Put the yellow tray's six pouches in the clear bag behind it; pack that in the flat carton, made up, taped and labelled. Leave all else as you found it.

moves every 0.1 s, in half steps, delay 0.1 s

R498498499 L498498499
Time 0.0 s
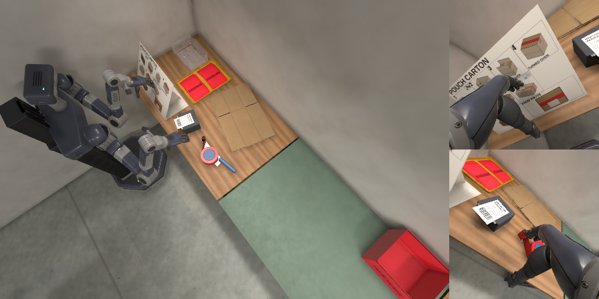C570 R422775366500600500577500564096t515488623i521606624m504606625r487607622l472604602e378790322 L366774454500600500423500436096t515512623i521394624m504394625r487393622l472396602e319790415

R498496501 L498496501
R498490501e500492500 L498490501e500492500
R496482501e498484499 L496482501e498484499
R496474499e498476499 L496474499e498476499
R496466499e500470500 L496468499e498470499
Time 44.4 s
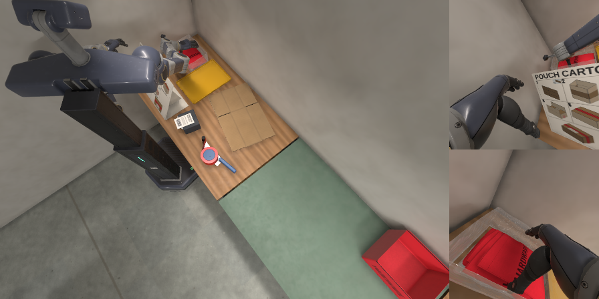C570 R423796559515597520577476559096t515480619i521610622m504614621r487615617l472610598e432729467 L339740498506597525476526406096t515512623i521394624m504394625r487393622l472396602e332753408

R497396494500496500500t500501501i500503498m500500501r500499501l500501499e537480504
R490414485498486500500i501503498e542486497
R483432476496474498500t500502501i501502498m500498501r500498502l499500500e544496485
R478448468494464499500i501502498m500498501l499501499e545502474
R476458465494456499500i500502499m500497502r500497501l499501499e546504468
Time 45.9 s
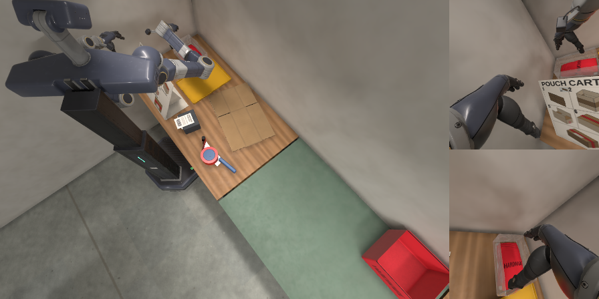C570 R406751536500599515493485599096t515488623i521601626m504608624r487608621l472604602e466721451 L338729500506597525476526406096t515512623i521394624m504394625r487393622l472396602e350745421

R498498498t500497500i500504499m500497501r500497500l500498501 L498500498
Rt500498500i500503499m500500501r500499500l500501500
Rl500501500
hold
Rr500501500
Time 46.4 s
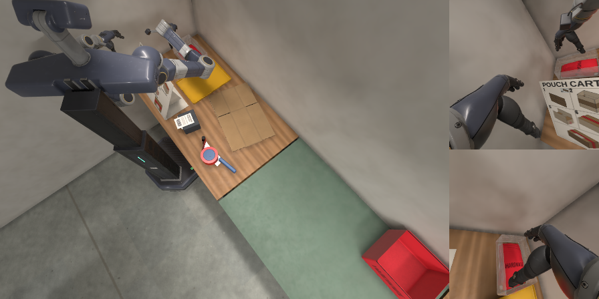C570 R406750536499599514490486599096t515488623i521605624m504606626r487606622l472605602e466721451 L338728500506597525476526407096t515512623i521394624m504394625r487393622l472396602e350744422

Li499500500m500504500
Li498500500m500524497r500516501l500505502
Li496500500m501551480r500544493l502529507
Li495500500m502555456r502562465l506558491
Lm502535456r503549448l507559464
Lm501513473r502521456l505534455
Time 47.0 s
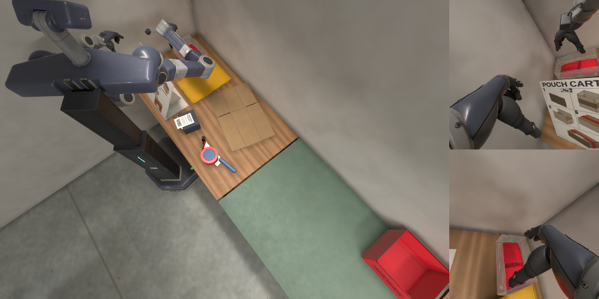C570 R406750536499599514490486599096t515488623i521605624m504606626r487607621l472603603e466721451 L338728500506597525476526406078t515512623i517394624m505444605r488438613l474427608e350744422

Lr501504480l501507468
Lm500501495l500499486
Lr500500498
Rm500496500r500499500 Lr500500496l501500497
Ri498500500m500478496r500484502l500497502 Lr500499497
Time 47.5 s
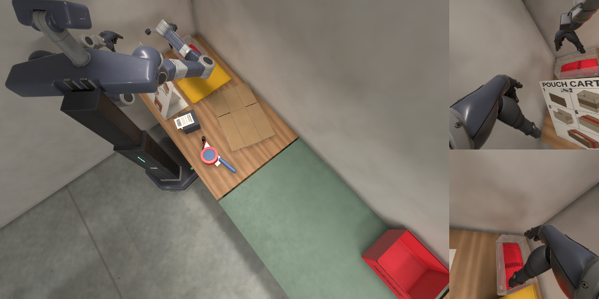C570 R406750536499599514490486599096t515488623i521605624m504606626r487607621l472603603e466721451 L338728500506597525476526407071t515512623i515396624m506456575r490460570l479461561e350744422

Ri496500500m500451480r500457492l503470506 Lr500500498l500500499
Ri495500500m502445458r502438465l506443491 Lr500500499
Rm503462455r503452447l506441463
Rr502477455l504466454
Rr501496477l501492466
